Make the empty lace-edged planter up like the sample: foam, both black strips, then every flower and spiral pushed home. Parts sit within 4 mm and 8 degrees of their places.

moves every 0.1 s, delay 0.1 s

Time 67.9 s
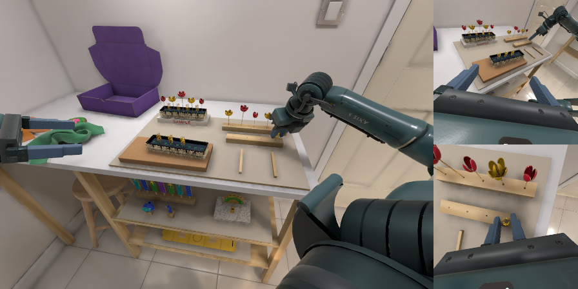C536 R553582376489589544597500524022e611552302 L422553330571539558563500423110e393576239 E465537

R500500500500500500497
hold
R500500500500500500497
hold
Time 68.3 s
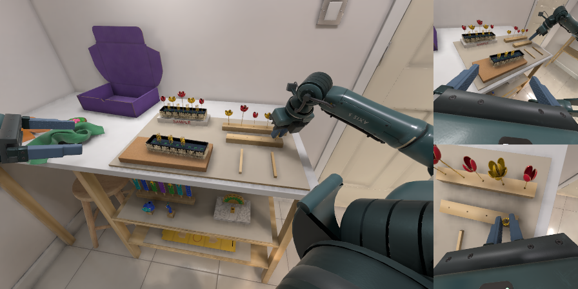C536 R553582376489589544597500524016e611552302 L422553330571539558563500423110e393576239 E465537

R500500500500500500497
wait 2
R500495500
R500487500
R498478500
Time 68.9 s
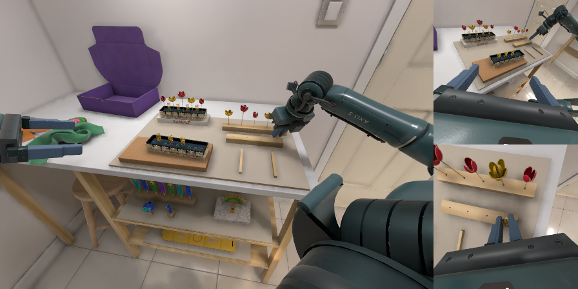C536 R553581376489589544597500524013e611552302 L422553330571539558563500423110e393576239 E465537

R495472499
R485473496
R470480493500501500500
R456488489500502500500
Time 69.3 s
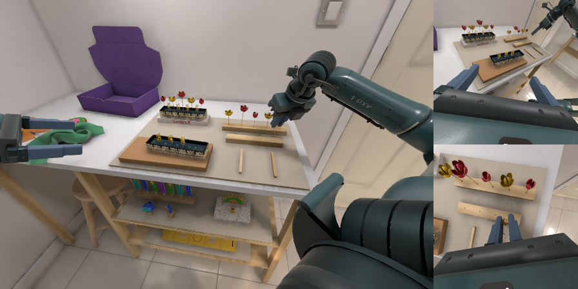C536 R550571375489589544597500524013e610548306 L422553330571539558563500423110e393576239 E465537

R446494486500502500500
R440496484500502500500
R439497484e465456531
R440497484500501500500e459456529
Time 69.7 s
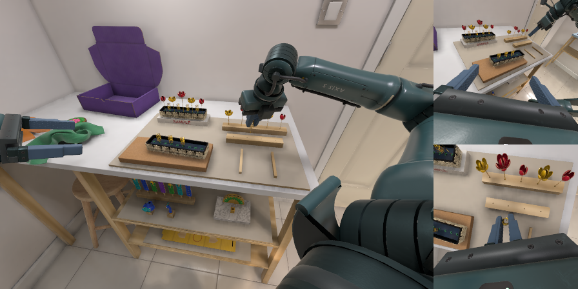C536 R525567369491589544598500521013e601534318 L422553331571539559564500423110e393576239 E465537

R441496485500502500500
R440497485500502501500
R440496485500502501500
R449499486e449477514
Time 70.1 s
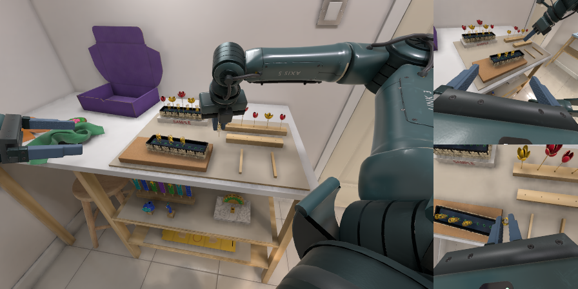C536 R499565363492589545598500518013e581517330 L423553331571539559564500423110e393576239 E465537

R460505489499501500500e459484509
R475512494
R490515497
R498513499500500501500
